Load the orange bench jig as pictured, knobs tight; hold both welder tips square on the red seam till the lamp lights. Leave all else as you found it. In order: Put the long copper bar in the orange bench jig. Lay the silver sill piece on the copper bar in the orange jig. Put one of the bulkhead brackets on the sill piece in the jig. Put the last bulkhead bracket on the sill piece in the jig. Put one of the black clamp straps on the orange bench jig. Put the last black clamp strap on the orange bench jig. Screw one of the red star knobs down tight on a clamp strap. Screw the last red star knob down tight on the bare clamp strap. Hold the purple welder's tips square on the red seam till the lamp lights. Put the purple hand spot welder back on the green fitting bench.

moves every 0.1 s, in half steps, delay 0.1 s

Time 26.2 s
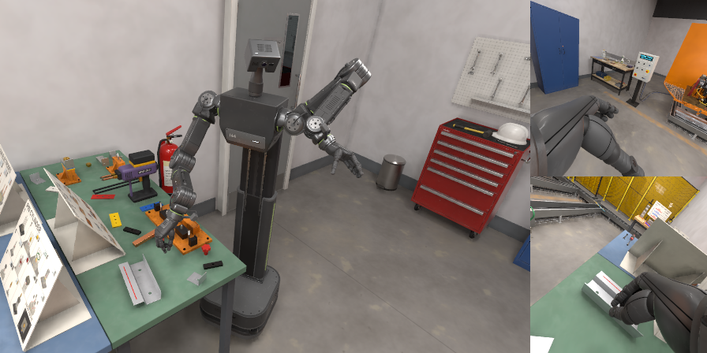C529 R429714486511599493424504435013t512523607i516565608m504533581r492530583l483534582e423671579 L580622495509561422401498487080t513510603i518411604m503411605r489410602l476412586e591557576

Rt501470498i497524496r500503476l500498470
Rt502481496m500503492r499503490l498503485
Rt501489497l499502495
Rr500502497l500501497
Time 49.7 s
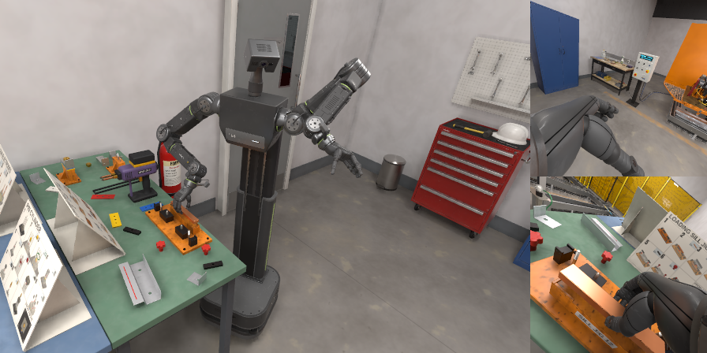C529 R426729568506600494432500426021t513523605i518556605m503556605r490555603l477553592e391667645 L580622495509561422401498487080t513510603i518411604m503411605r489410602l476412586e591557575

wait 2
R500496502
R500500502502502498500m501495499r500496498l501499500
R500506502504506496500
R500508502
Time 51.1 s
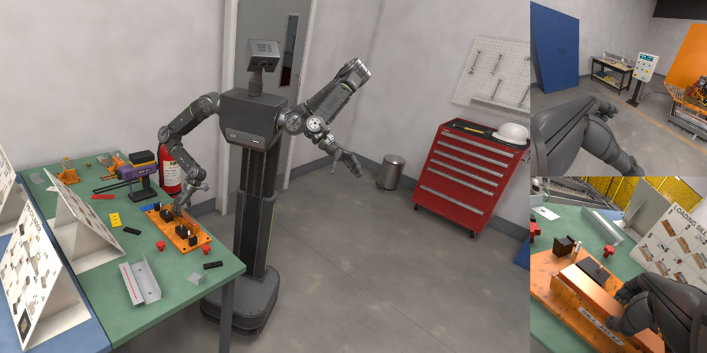C529 R426735568507600496431502428021t513523605i518556605m504556605r490555602l477553592e393669644 L580622495509561422401498487080t513510603i518411604m503411605r489410602l476412586e591556575

hold
R500496502t500524491r500497499l499499499
hold
hold
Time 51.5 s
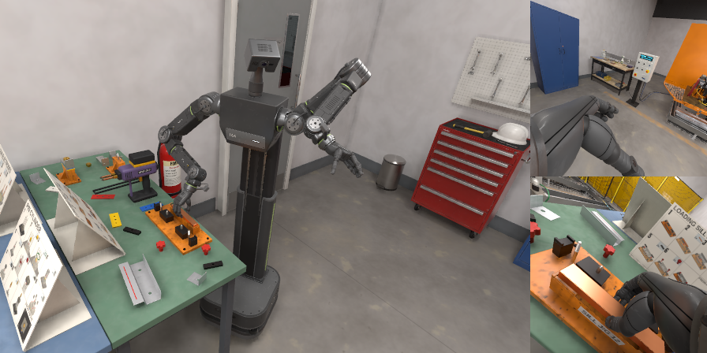C529 R426735568507600496431502428021t513523605i518556605m504556605r490556602l477553591e393669644 L580622495509561422401498487080t513510603i518411604m503411605r489410602l476412586e591557575

R500496502
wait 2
R500500502t500517494i499490497m500496498r500498499
Rt500505499i500497500m500499500r500499500
Rt500499500i500501500m500501500r500501500l500501500
Rt500499500i500502500m500502500r500502500l500502500
Rt500499500i500502500m500502500r500502500l500503500
Rt500498500i500502500m500503500r500503500l500503500
Rt500493500i500506500m500507500r500506500l500508500
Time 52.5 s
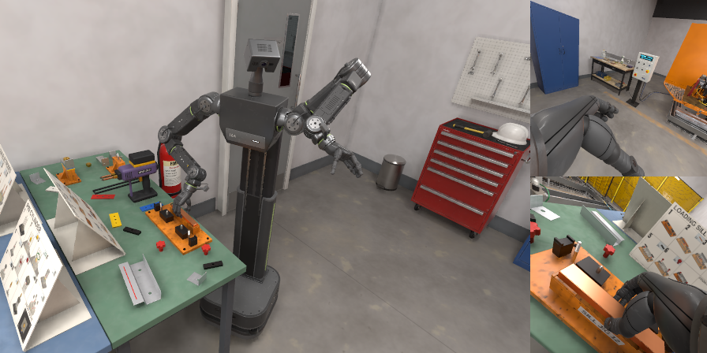C529 R426735568507600496431502428026t513520605i518559606m504558605r490558602l477555591e393669644 L580622495509561422401498487080t513510603i518411604m503411605r489410602l476412586e591557575

Rt499492500i500507500m500509500r500508500l500511500
Rm500506500
Rt500497500m500502500l500506500
hold
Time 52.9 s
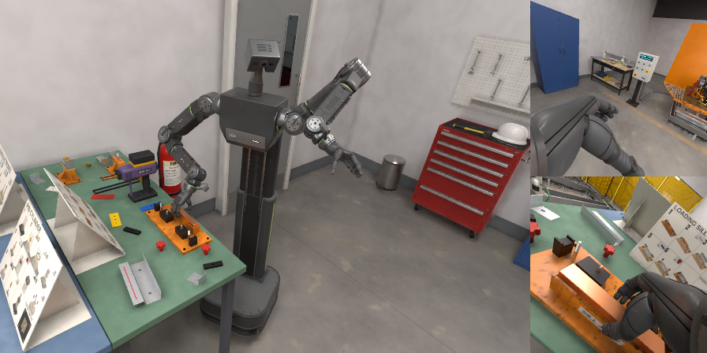C529 R426735568507600496431502428041t513513605i518566606m504566605r490566602l477567591e393669644 L580622495509561422401498487080t513510603i518411604m503411605r489410602l476412586e591557575

hold
Rl500501500
hold
R500494502
R502472502t500501500
R504446498500498498500
R514424488494490498500
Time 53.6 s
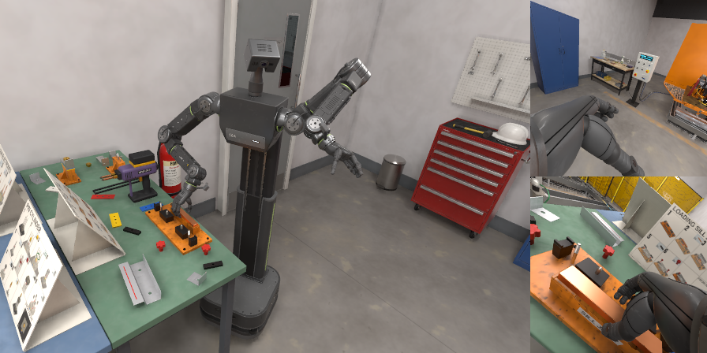C529 R426731568508600496431502428040t513513605i518566606m504566605r490566602l477567591e392668644 L580622495509561422401498487080t513510603i518411604m503411605r489410602l476412586e591557575

R531412475488478496500
R547408457480464494500
R561408443476454489500
R567412435472448489500e481486464
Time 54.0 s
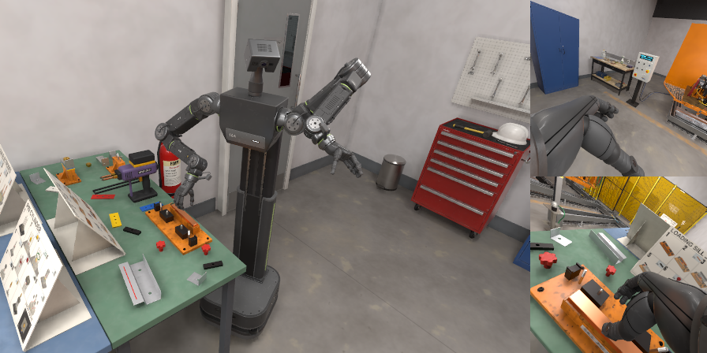C529 R433715562512599489445497417040t513513605i518566606m504566605r490566602l477568591e389665642 L580622495509561422401498487080t513510603i518411604m503411605r489410602l476412586e591557575

R569412433472444487500
R569414433470444487500
R567414435470444487500
R567416437470444487500
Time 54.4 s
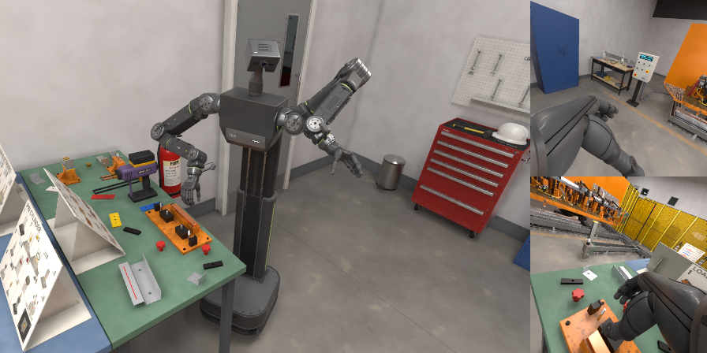C529 R445701550524595479474486405040t513513605i518566606m504566605r490566602l477568591e386663634 L580622495509561422401498487080t513510603i518411604m503411605r489410602l476412586e591556575

R567416435470444487500
R567416435468444487500
R567414433468444487500
R567414433468444487500
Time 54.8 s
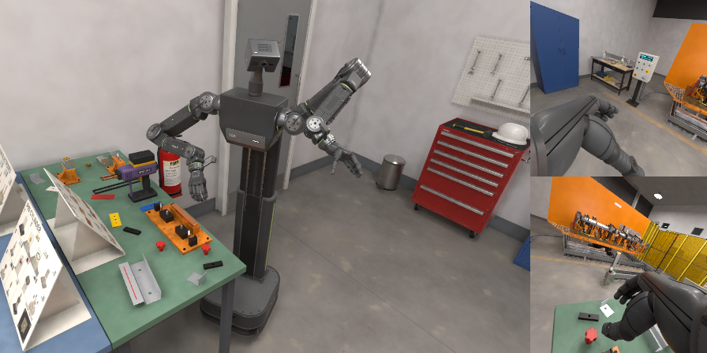C529 R457686538538588473504470405040t513513605i518566606m504566605r490566602l477568591e384661623 L580622495509561422401498487080t513510603i518411604m503411605r489410602l476412586e591556575

R567412431470444487500
R565416433472448487500
R559420439474454487500e492444400
R547436451480464490500e496444416
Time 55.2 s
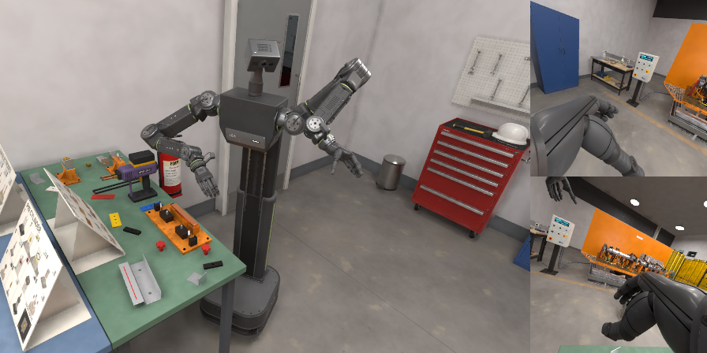C529 R469672527552581474530454417040t513513605i518566606m504566605r490566602l477568591e383655607 L580622495509561422401498487080t513510603i518411604m503411605r489410602l476412586e591556575

R533452465484474494500e497452436
R518472480492484496500e501472464
Re500488484
hold
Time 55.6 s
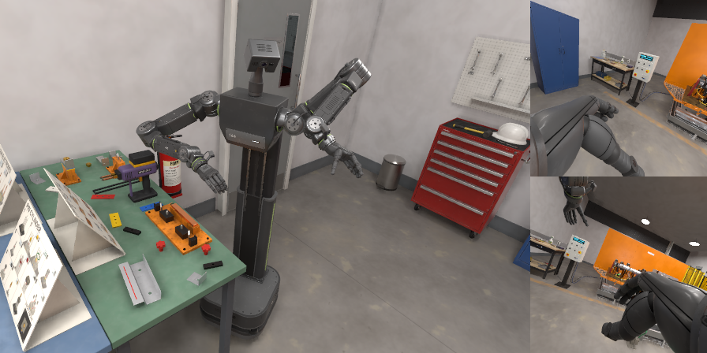C529 R474666522558578476539448424040t513513605i518566606m504566605r490566602l477568591e383649599 L580622495509561422401498487080t513510603i518411604m503411605r489410602l476412586e591556575

hold
hold
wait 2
R500500504
hold
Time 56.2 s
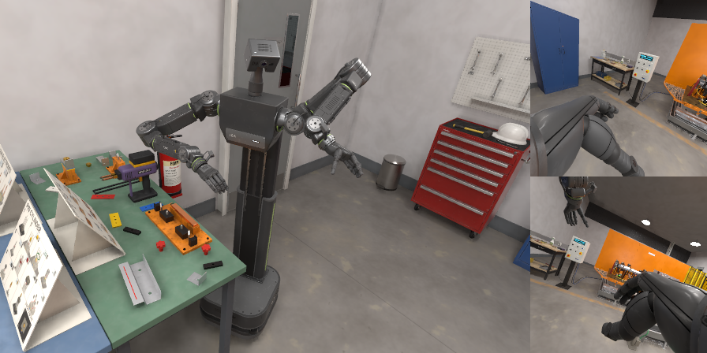C529 R474666522558578476539448424040t513513605i518566606m504566605r490566602l477568591e383649598 L580622495509561422401498487080t513510603i518411604m503411605r489410602l476412586e591556575

R500500504
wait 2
B500499499
B502496494
B504491485
B507484474
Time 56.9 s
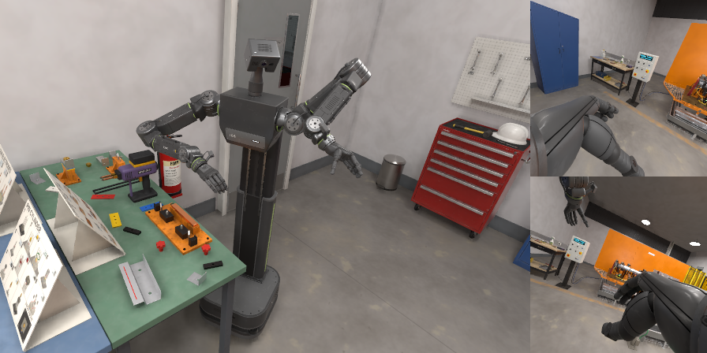C529 R473666522558578475538448424040t513513605i518566606m504566605r490566602l477568591e380649601 L578623494508561421401497488080t513510603i518411604m503411605r489410602l476412586e588556573

B510476463
B513470453
R490500504 B514464445
B516459437
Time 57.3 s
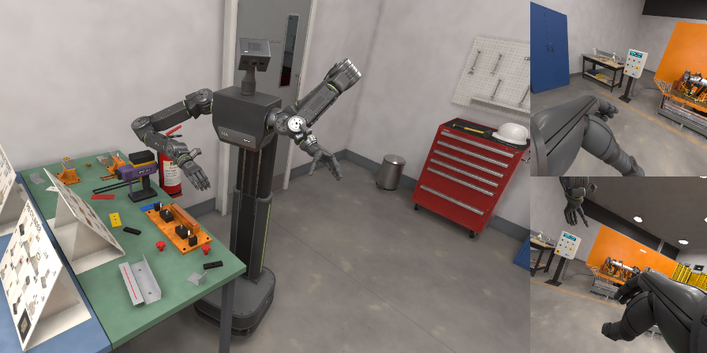C529 R444666527554578468527448419040t513513605i518566606m504566605r490566602l477568591e365648617 L545623485497562421400498502080t513510603i518411604m503411605r489410602l476412586e568556563

B517455431
B518452425
B519449421
B520447418
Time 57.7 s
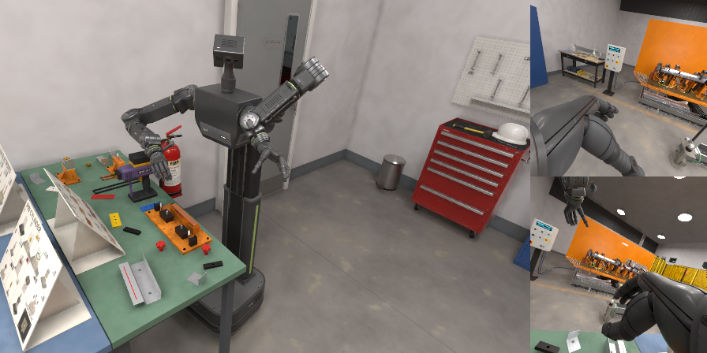C529 R409666540547578458512448416040t513513605i518566606m504566605r490566602l477568591e346649647 L501623480483561423402498520080t513510603i518411604m503411605r489410602l476412586e532556551

B520447417
B520447417
B520448419
B519449422
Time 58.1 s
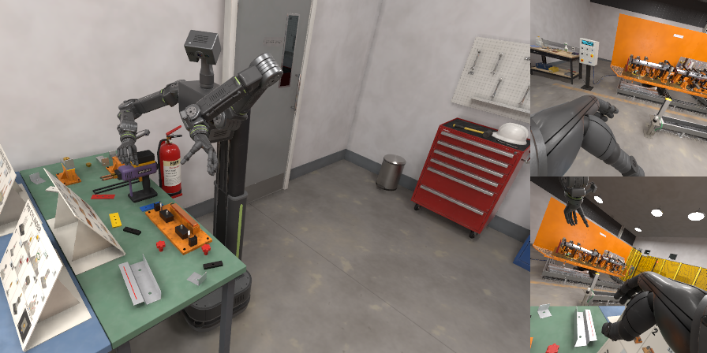C529 R363666570534578447488448416040t513513605i518566606m504566605r490566602l477568591e332649685 L435622487463562430411498546080t513510603i518411604m503411605r489410602l476412586e490556548

B517453427
B516457433
B515461440
B514466448
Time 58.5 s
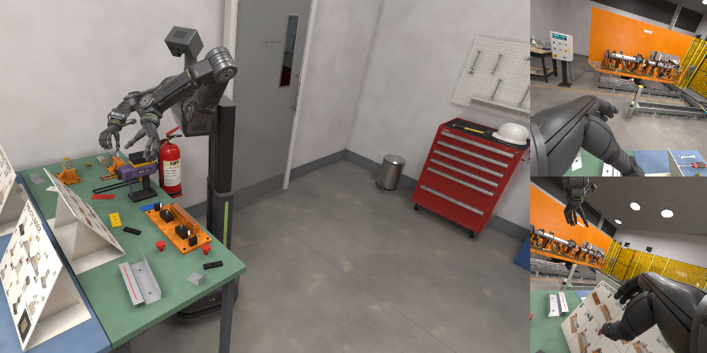C529 R335666600523578441472447420040t513513605i518566606m504566605r490566602l477568591e328649719 L389622505450561439422498562080t513510603i518411604m503411605r489410602l476412586e456556553

B511473457
B509480467
B506486478
B503493489
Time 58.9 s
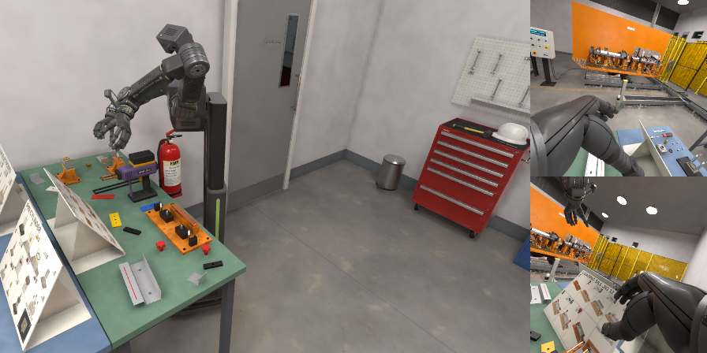C529 R323666618517577439464447423040t513513605i518566606m504566605r490566602l477568591e328649736 L367622518444561444429498570080t513510603i518411604m503411605r489410602l476412586e438556558

hold
hold
hold
hold
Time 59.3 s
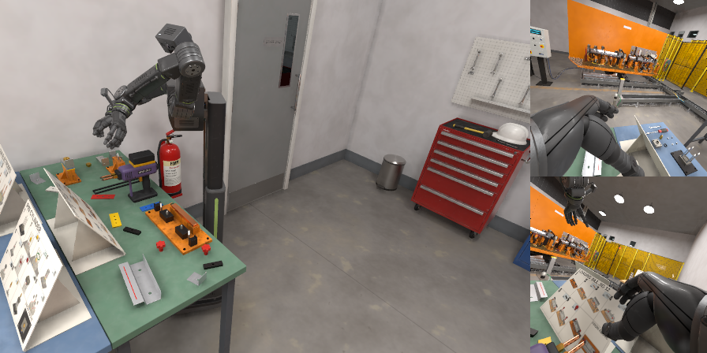C529 R324666618516578439464448423040t513513605i518566606m504566605r490566602l477568591e329649737 L367622517443561445429498570080t513510603i518411604m503411605r489410602l476412586e437556558

hold
hold
hold
hold
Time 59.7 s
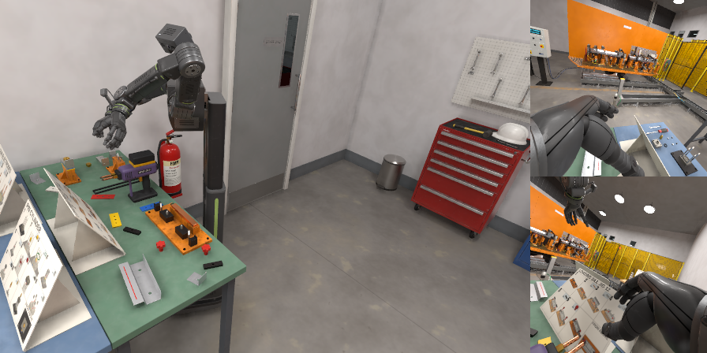C529 R323666618517578439463448423040t513513605i518566606m504566605r490566602l477568591e328649737 L367622517443561445429498571080t513510603i518411604m503411605r489410602l476412586e437556558

hold
hold
hold
hold
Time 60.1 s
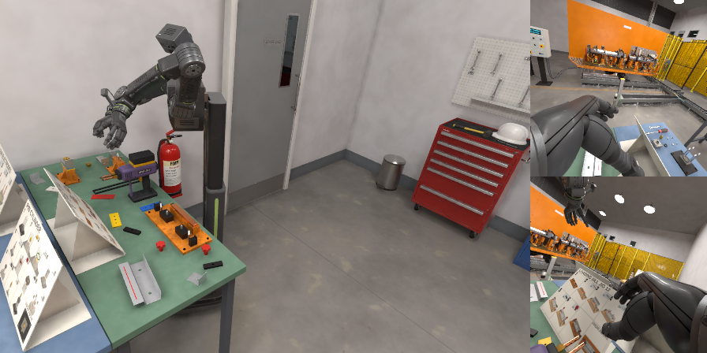C529 R323666618516578439463448423040t513513605i518566606m504566605r490566602l477568591e328649737 L367622517443561445429498571080t513510603i518411604m503411605r489410602l476412586e437556558

L510522496508498498500t500497501i500503501m500503500r500503500l500502501
L522550488518496496500t500496501i500502501m500501500r500506500l500504502
L535584477530494495500t500485503i500508502m500504500r500506500l500504502
L543608471540492493500t500497500i500503500m500504500r500503500l500501501
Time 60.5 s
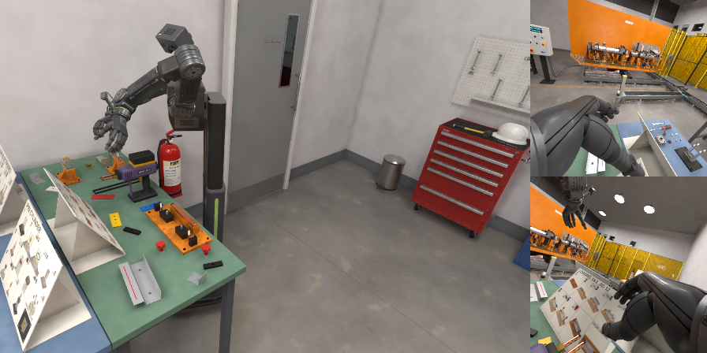C529 R323666618517578439463448423040t513513605i518566606m504566605r490566602l477568591e328649737 L370632515446569451427491568074t513502605i518417606m503413605r489416602l476416588e438559555

L547622467544490491500t500494500i500508500m500510500r500506500l500504502e505544456
L547626467546488491500t500493499i500505499m500512500r500511500l500506503e499546456
L549626467542486491500t500490500m500512500r500512500l500508503e493550454
L549626469540482493500t500490500i500507499m500512500r500512500l501508503e489556450
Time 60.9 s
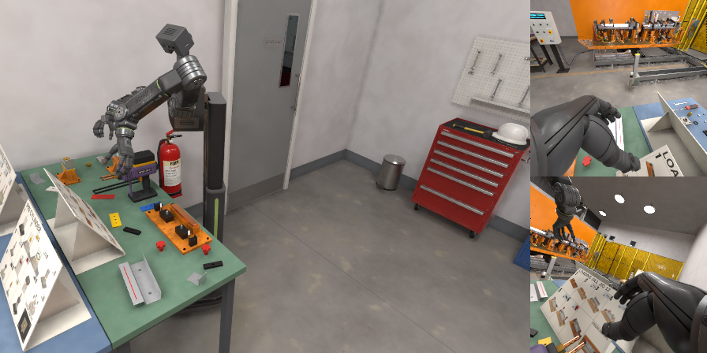C529 R323666618516578439463448423040t513513605i518566606m504566605r490566602l477568591e328649737 L378655509452582468422477559056t513494605i518424606m503426605r490427602l476423591e439568547

L551626467534476495500t500489500i500509500m500512500r500512500l501510501
L551628467528470495500t500490500i500510500m500512500r500512500l500513501
L551628467522464496500t500490500i500511500m500511500r500511500l500511500
L551626469516456496500t500491500i500512500m500505500r500505500l500510500
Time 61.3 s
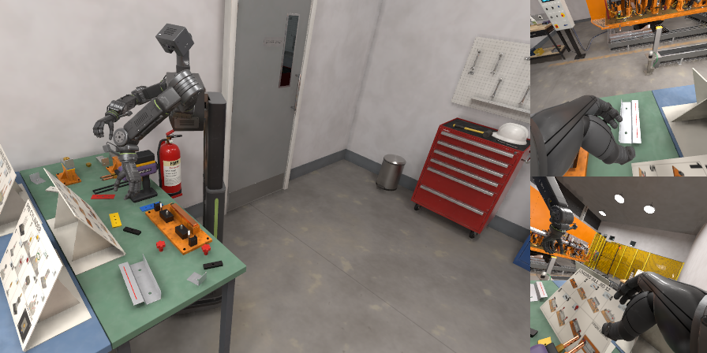C529 R323666618516578439463448423040t513513605i518566606m504566605r490566602l477568591e329649737 L387678503459588475413471539032t513483605i517437606m503440605r490441602l477436592e437580537

L551626469510448498500t500497500i500506500m500505500r500504500l500504500
L553624471504444496500t500496500i500505500l500504500
L551622471500440498500t500494498i500504499m500504499
L549620471496438498500t500498500i500502500m500501500
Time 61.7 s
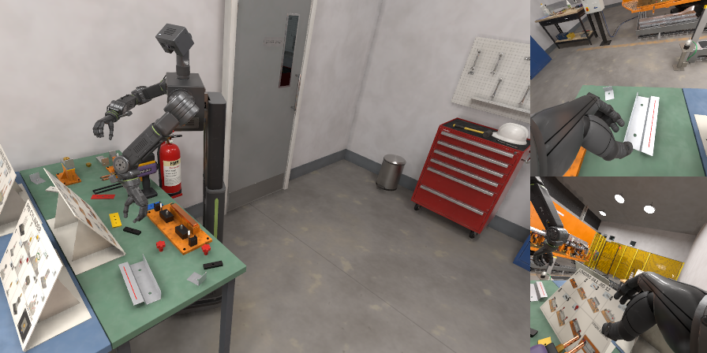C529 R323666618516578439463448423040t513513605i518566606m504566605r490566602l477568591e329649737 L396700497470589467405471507020t513477604i517444605m503444605r490443602l477441592e435598530

L549618471496436498500i500501500
L547618471496436496500
L545614473496438496500
L543606475494444498500
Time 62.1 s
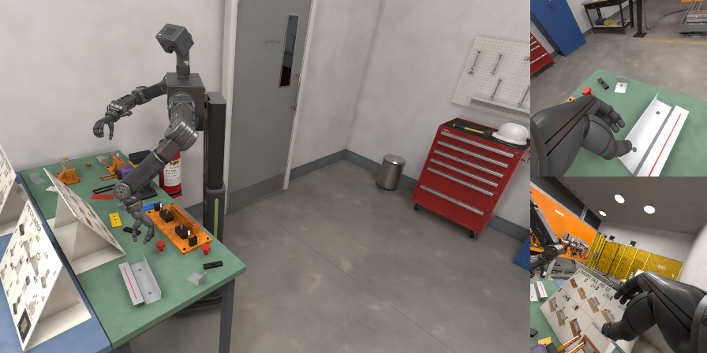C529 R323666617516578439463448423040t513513605i518566606m504566605r490566602l477568591e329649737 L404721491487590457408473472021t513478605i517444606m503444605r490443602l477441592e435622528

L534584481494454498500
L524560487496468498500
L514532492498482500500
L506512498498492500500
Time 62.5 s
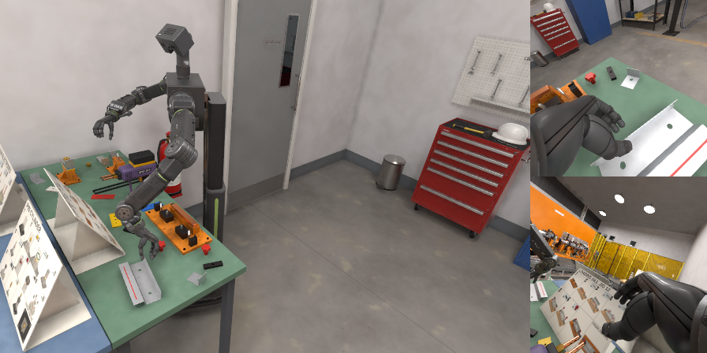C529 R323666617516578439463448423040t513513605i518566606m504566605r490566602l477568591e329649737 L409731489496589455414473456021t513478605i517444606m503444605r490443602l477441592e434637531

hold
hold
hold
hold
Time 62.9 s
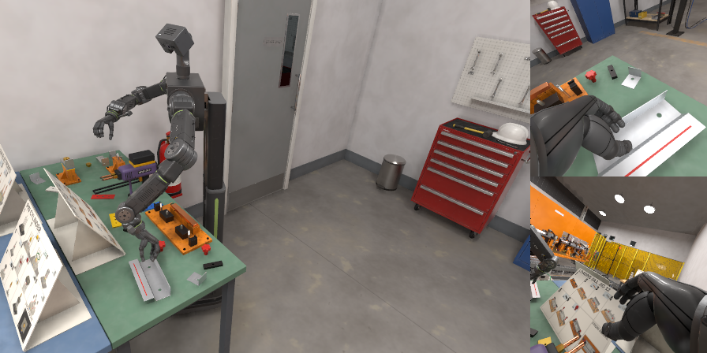C529 R323666618516578439463448423040t513513605i518566606m504566605r490566602l477568591e329649737 L409731488496589454415473455021t513478605i517444606m503444605r490443602l477441592e434638531

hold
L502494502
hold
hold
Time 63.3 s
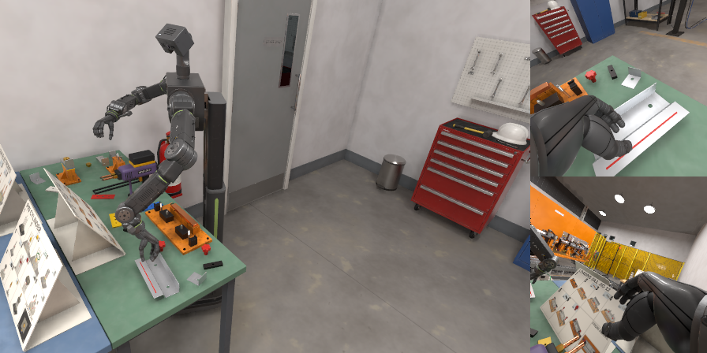C529 R323666618517578439463448423040t513513605i518566606m504566605r490566602l477568591e329649737 L409731488496589454415473455021t513478605i517444606m503444605r490443602l477441592e434637531

hold
hold
L526500507500498500500
L552500509500496500500
L580502512500494500500
